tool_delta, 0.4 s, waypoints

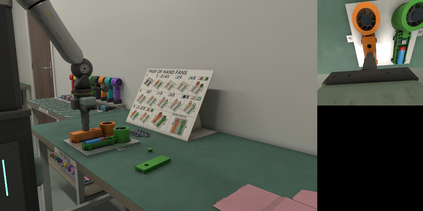R -279 248 917, 0 100 0, 65 0 -76, 0. Base. Camera 304, 0 18 98, 100 1 0

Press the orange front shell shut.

R500500516500500500501 B500500500
